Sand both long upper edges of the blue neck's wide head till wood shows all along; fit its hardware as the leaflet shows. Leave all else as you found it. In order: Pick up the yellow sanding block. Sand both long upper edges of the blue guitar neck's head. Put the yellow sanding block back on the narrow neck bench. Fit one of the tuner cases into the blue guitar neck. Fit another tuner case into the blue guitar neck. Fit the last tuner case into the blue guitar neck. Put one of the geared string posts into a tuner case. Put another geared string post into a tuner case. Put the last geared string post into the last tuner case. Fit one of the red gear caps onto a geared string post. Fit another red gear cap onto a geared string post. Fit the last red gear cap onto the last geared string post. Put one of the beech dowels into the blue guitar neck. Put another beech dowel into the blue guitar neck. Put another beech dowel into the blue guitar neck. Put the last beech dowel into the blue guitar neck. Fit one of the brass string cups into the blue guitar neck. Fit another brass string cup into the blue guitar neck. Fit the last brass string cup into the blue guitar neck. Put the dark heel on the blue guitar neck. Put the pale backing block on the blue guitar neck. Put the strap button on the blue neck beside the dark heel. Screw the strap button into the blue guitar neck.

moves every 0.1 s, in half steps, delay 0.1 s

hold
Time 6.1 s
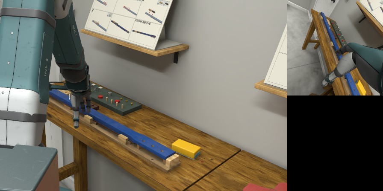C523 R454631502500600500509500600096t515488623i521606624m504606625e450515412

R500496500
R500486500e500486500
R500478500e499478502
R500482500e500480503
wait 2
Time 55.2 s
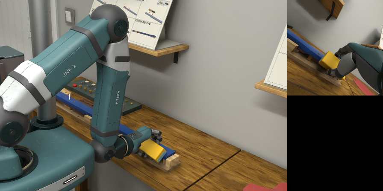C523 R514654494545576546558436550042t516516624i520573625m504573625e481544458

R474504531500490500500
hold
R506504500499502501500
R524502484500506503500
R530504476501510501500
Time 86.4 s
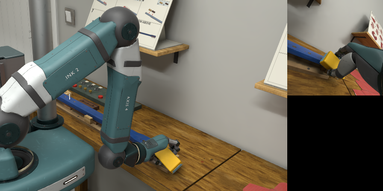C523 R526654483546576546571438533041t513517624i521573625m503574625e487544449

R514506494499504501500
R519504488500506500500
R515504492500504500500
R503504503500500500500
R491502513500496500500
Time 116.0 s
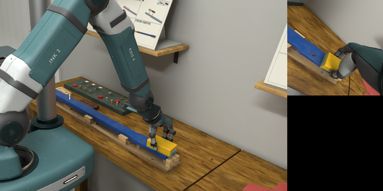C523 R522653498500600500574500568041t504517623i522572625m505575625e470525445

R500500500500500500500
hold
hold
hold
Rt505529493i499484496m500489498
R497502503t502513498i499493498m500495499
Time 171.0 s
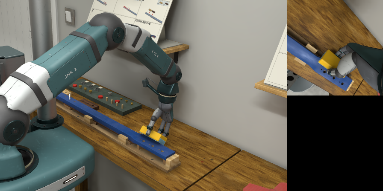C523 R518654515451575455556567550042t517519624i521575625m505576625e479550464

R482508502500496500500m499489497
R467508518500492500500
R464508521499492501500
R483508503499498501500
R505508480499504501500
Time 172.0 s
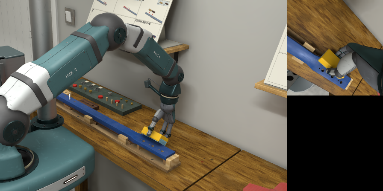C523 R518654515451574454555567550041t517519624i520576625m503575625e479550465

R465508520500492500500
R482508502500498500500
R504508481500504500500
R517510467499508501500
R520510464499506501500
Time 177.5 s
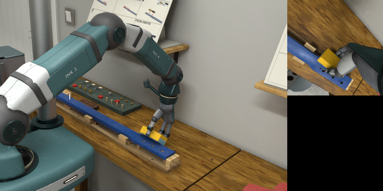C523 R518655514451575455556566550041t520519624i522576625m504576625e479550464

R468508517499492501500
R463508522500490500500
R469508515
hold
R489508498
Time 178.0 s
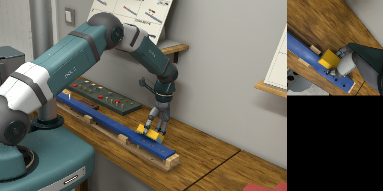C523 R514655518453575453553566552042t515519624i521576625m504577625e477550466

hold
R491508495
R501510487499502501500
R513510474499506501500
R522510465499508501500
R521508463499508501500
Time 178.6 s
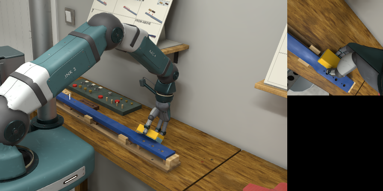C523 R515655517452575454555567551041t520519624i522576625m505576625e478550465

R502508483500502500500
R482508502500496500500
R468508517499492501500m500489497
R464508521499492501500
R480508506500496500500
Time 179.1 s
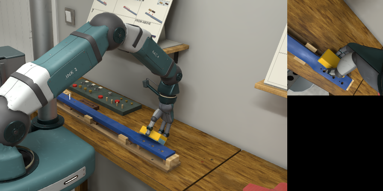C523 R516655517452574453554567551041t517519624i521576625m504576625e478551466

R502508483500502500500
R519510468499508501500
R522510465499508501500
R504510481499502501500
R482508502500496500500
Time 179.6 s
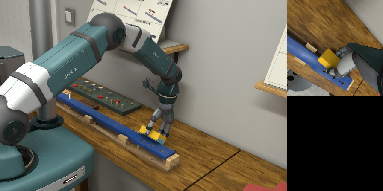C523 R518655515451575455555567550041t521519624i521576625m504575625e479550464

R467508518500492500500
R464508521500492500500
R483508503499498501500
R504510481499504501500
R519510468499506501500
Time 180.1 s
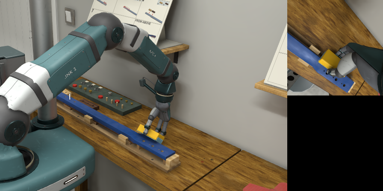C523 R515655518453575453554567551042t517519624i521576625m504576625e478551466

R520508464499506501500
R504510481500502500500
R482510502500496500500t497534489
R467508518499492501500
R464508521499492501500
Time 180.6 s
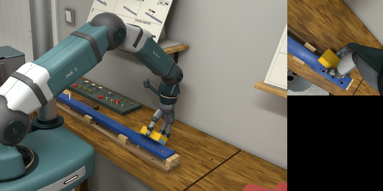C523 R516655516452575454554567551041t516519624i520576625m503576625e478550465

R482510505500498500500
R504508481500504500500t506533490
R517508467499506501500
R520510464499506501500
R504510481
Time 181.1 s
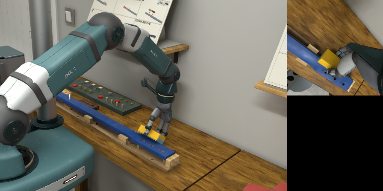C523 R517655516452575454555567550042t519519624i521575625m504576625e479550465

R483510501500498500500
R468508517499492501500
R465508519499492501500
R482508505
R504508481500504500500
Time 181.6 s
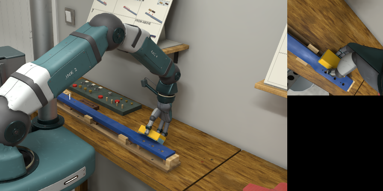C523 R514655518453574453554567552042t515519624i521575625m504577625e477551466

R517510470500508500500
R520510467499508501500
R504510481499502501500
R483508501500496500500
R468508517500492500500
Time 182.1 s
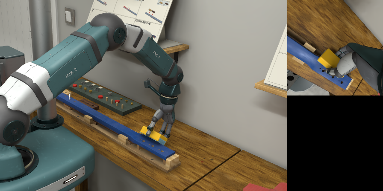C523 R517655515451575455555567550041t520519624i521575625m504575625e479550465

R464508521499492501500
R480510503499496501500
R504510481500502500500
R519508468500508500500
R522510465499508501500
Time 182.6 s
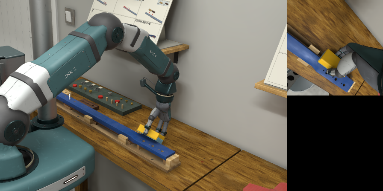C523 R516655516452575454555566551041t519519624i521575625m504576625e478550465

R504510481499502501500
R482508502499496501500
R468508517500492500500
R465508520500492500500
R480508503499498501500
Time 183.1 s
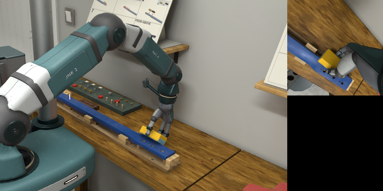C523 R515655517453575453554566552042t515519624i520575625m504576625e477550466

R502510483499504501500
R517510470499506501500
R520508467500506500500i500478495m499488497
R504508481500502500500
R483510501499496501500
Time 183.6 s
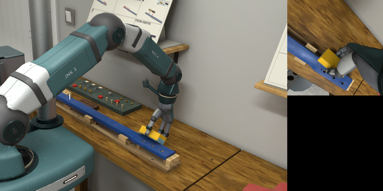C523 R518655515451575455556566550041t520519624i522575625m504575625e479550464

R468510517499492501500t498534490
R465508520499492501500
R480508503500498500500
R504508481500504500500t505533490
R516508468500506500500
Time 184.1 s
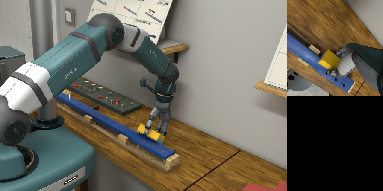C523 R515655517453575453554566552042t514519624i522575625m503577625e478550466

R519510465499506501500
R504510481499502501500
R484510502499496501500
R469508518499492501500
R465508519500492500500
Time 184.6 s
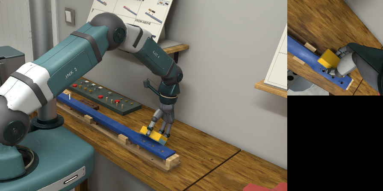C523 R517655516452575454555567551042t516519624i522575625m502576625e478551465

R482508502500498500500
R504508481500504500500t506534490
R517508470499508501500
R519510465499508501500
R504510481499502501500
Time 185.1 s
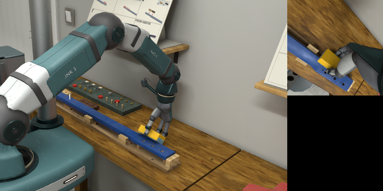C523 R517655516452575454555567550042t520519624i523576625m503576625e479550465

R483508503499496501500
R468508517500492500500t498534490
R465508519500492500500
R482508505500496500500
R504508481499504501500t505533490
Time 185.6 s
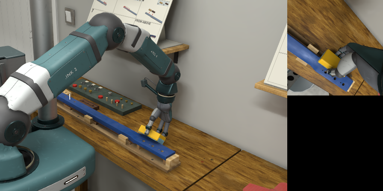C523 R514655518453575453554566552042t514519624i522576625m502577625e477551466

R519508468499508501500
R520510467499506501500
R502510483
R482508502500496500500
R468508517500492500500
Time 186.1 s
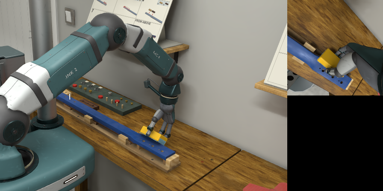C523 R517655515451575455555567550041t520519624i522576625m503576625e479550465

R463508522499492501500
R469510515499494501500
hold
R489510498
hold
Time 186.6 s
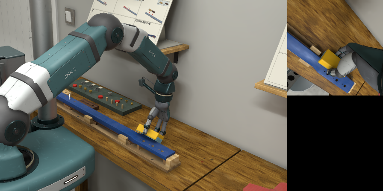C523 R514655519453575453553567552042t515519624i522575625m502577625e477551467

R491508495
R501508484500502500500
R512508473500506500500
R520510464499508501500
R523510464499508501500
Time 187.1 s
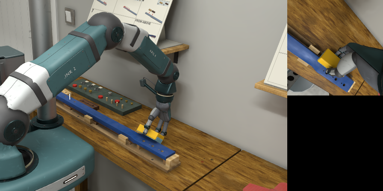C523 R516655516452575454555566551041t520519624i523575625m503576625e478550465

R504510481499502501500
R482510502500496500500
R468508517500492500500
R464508521499492501500
R479510505499496501500
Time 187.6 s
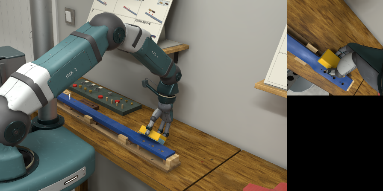C523 R515655517453575453554567552042t516519624i522575625m502576625e478551466

R501510484499502501500
R516508468500506500500
R520510464500508500500
R505510480499502501500
R483510503499496501500
